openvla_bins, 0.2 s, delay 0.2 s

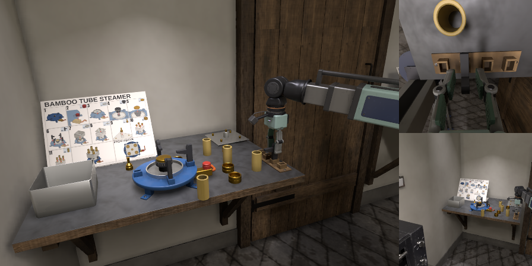R 282 55 953, 5 95 31, -33 -28 90, 34. Base. Camera 430, -5 -95 -31

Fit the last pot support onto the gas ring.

128 128 128 128 128 128 3 128 128 128
